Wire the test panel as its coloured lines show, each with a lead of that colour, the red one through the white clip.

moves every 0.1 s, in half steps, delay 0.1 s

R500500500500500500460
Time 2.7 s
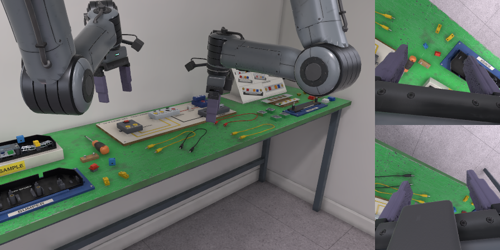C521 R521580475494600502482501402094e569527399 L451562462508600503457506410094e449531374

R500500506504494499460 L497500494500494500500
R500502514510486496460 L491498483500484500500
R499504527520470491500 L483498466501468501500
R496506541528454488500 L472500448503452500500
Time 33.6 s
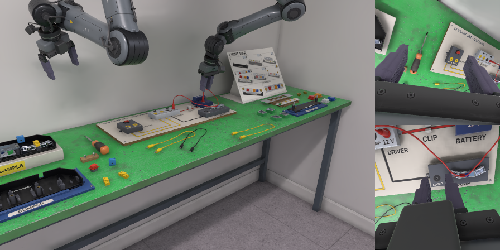C521 R522595607486597517572498569027e605500584 L391557523502591540556465575094e459528470

R503522517490458482500
R502524518488452480500
R503522517488454483500
R504520513489460486500
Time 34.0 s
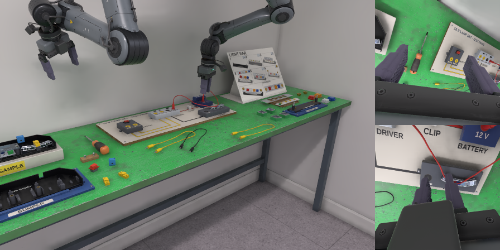C521 R523600611495600507545496589027e597503590 L391557523502591540556465575094e459528470

R504514510490472490500
R500508506494484494500
R501504501497492497500
hold
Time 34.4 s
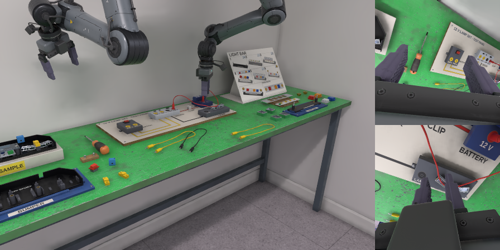C521 R523603613500600500527500596027e590505594 L391557523502591540556465575094e459528470

hold
hold
R500522500
R500546500
R499554499
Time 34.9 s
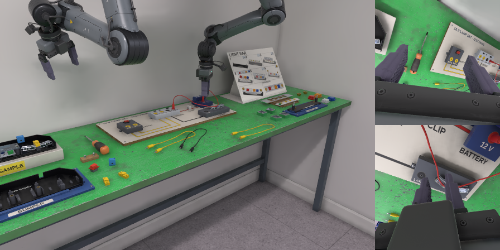C521 R523605613501600500527500596027e589506594 L391557523503591540556465575094e459528470

R499552501501498501500
R501542501
R501530499500500500474
R500516500
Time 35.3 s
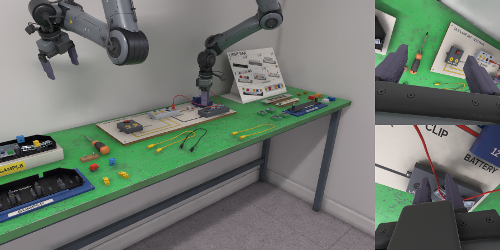C521 R523616613500600500526500596027e586509592 L391557523502591540556465575094e459528470

hold
R500500500
hold
hold
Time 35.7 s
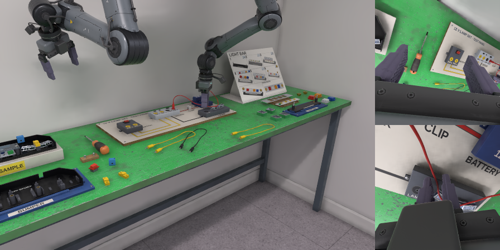C521 R523618613500600500527500596004e585510592 L391557523503591540556465575094e459528470

R497498500500498500500
R486484503500486500500
R473472507500470500500
R462474513500456500500
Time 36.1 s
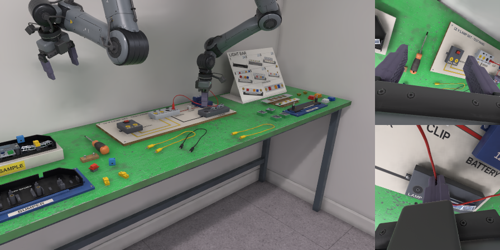C521 R522616613500600500522500598002e585510593 L391557522503591540556465575094e459528470

R456484513500448500500
R456498513500444500500
R459510513500444500500
R461516512500444500500
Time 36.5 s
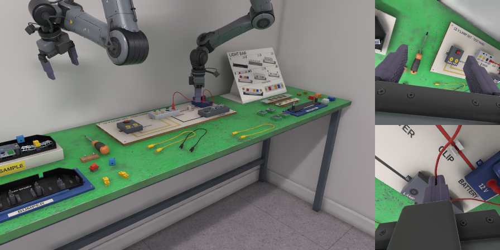C521 R513613616500600500484500599002e578509598 L391557523502591540556465575094e459528470

R461516512500444500500
R461518512500444500500
R462518510500446500500
R469514509500454500500
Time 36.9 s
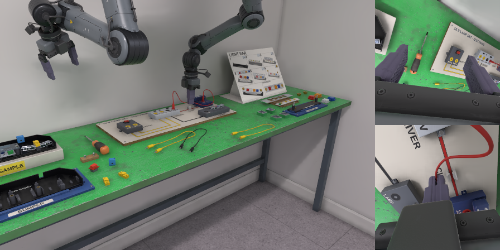C521 R505617619500600500444500583002e567510602 L391557523502591540556465575094e459528470

R477510506501466501500
R489506503501482501500
R496502501500494500500
hold
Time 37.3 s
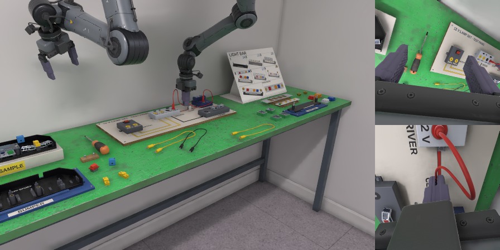C521 R499619620500600500424500565002e561510604 L391557523502591540556465575094e459528470

hold
R501500499
hold
R501502499500498500500
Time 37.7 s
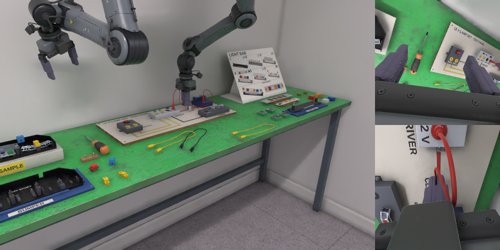C521 R499619620500600500424500565002e561510604 L391557523503591540556465575094e459528470

R501504499500490500500
R503506497500482500500
R500506497500480500500e494494509
R500510497500482500500
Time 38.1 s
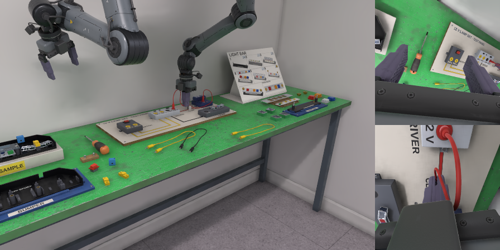C521 R500620620500600500418500558002e560509605 L391557523502591540556465575094e459528470

R500516500500488500500
R501520499500494500500
R501522499
R500520497
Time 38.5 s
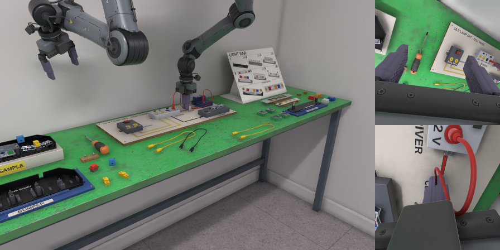C521 R500624620500600500414500551002e558510604 L391557523502591540556465575094e459528470

hold
R499502501500504500500
R499500504500514500500
R497500503500522500500
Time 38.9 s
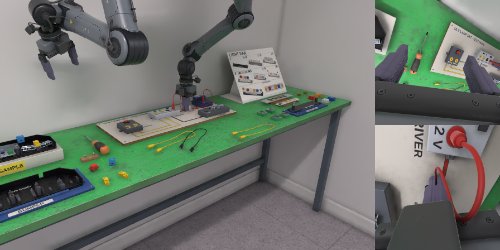C521 R500626619500600500415500552002e557511604 L391557523502591540556465575094e459528470

R496500504500530500500
R494500506500534500500
R494500506500534500500
R494500506500534500500
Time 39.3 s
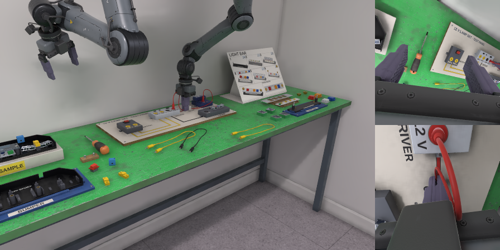C521 R499626621500600500430500571002e557512602 L391557523503591540556465575094e459528470

R496500504500534500500
R496500504500534500500
R497500506500534500500
R496500507500532500500
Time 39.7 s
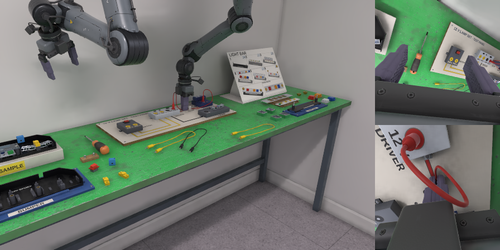C521 R498626622500600500448500586002e557514600 L391557523503591540556465575094e459528470

R496500504500526500500
R497500503500518500500
hold
hold
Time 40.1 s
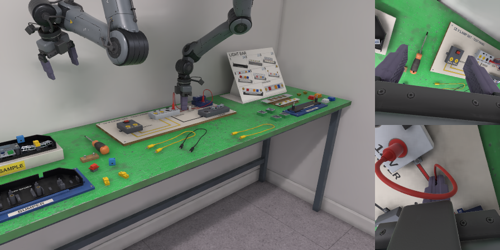C521 R497626623500600500467500594002e556515599 L391557523502591540556465575094e459528470

hold
R499500499500500500528
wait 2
R500500500
hold
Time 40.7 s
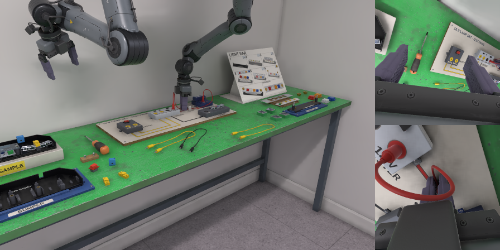C521 R497626622500600500467500594022e556515599 L391557523503591540556465575094e459528470

hold
hold
hold
R500490500
R500470500
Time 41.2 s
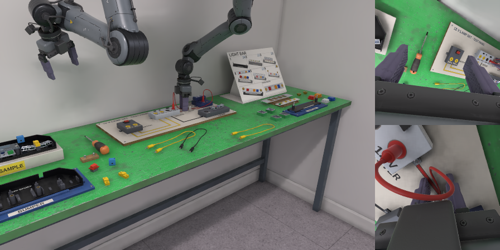C521 R497626623500600500467500594030e556515599 L391557523503591540556465575094e459528470

R501452501
R501442501
R500428500
R500412500e524474521
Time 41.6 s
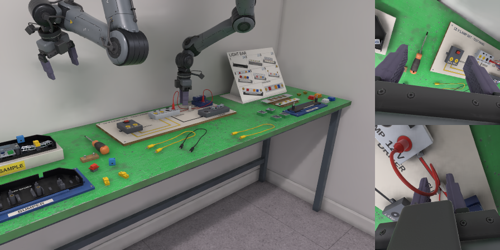C521 R497616623500600500467500594030e561513601 L391557523503591540556465575094e459528470

R500410500
R500424500
R500448500e506480520
R500476500
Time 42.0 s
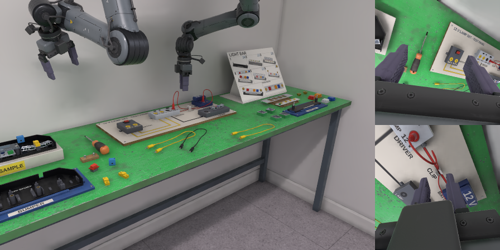C521 R497598623500600500467500594030e566508605 L391557523503591540556465575094e459528470

hold
hold
hold
R500500500
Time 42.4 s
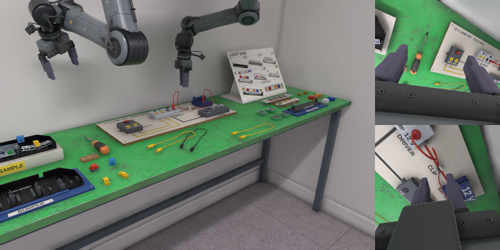C521 R497595623500600500467500594030e566506606 L391557523503591540556465575094e459528470

R500500497500502500524
R500500477497514506500
R499502452494530511500
R500506425489546514500
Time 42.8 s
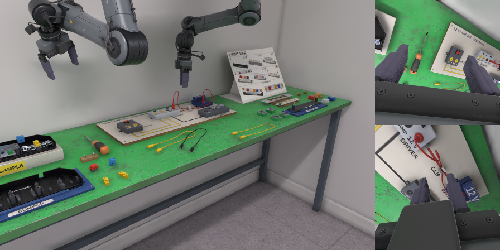C521 R497595618496600498478501598047e569508604 L391557523503591540556465575094e459528470

R500506411485554516500
R499504407479556516500
R500504408475556512500
R500504408472556509500
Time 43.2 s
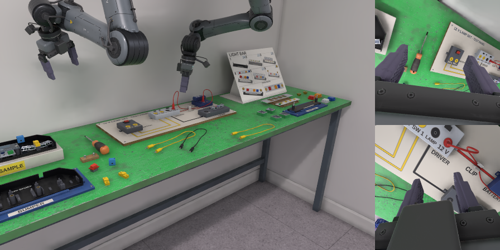C521 R497596597483598488520515597054e580512593 L391557523503591540556465575094e459528470

R499504407469554506500
R502504407466552500500
R502502407463552498500
R500502408462550493500
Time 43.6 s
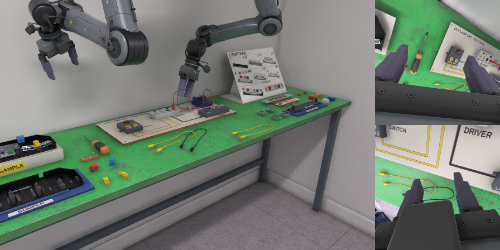C521 R496597577473592473556538574054e587516583 L391557523503591540556465575094e459528470

R505504409460548489500
R503502411459546485500
R503502411457542481500
R503504411459540476500
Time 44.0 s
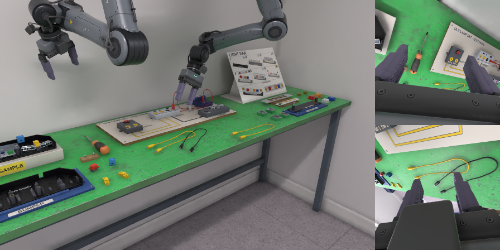C521 R497597559470585458578548541054e588519576 L391557523503591540556465575094e459528470

R505508412460540472500
R505516412460536469500
R505528415461534465500
R505542415463532461500
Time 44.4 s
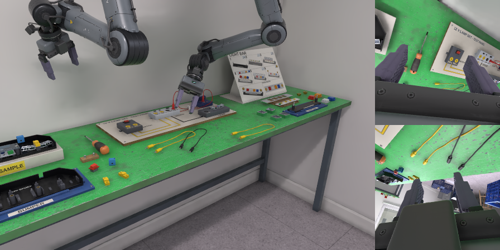C521 R498600540473576441594535502054e585523568 L391557523502591540556465575094e459528470

R507556418464528459500
R506556433470522465500
R504550450480516472500
R503530475490510485500
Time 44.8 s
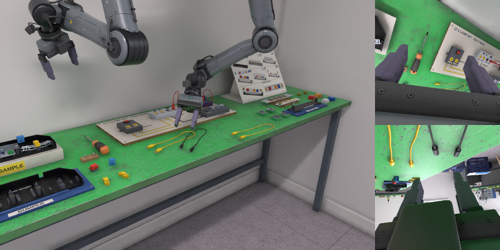C521 R499613522480565427597502476054e574530559 L391557523502592540556465575094e459528470

hold
R501500501
R500500500500498500500
hold
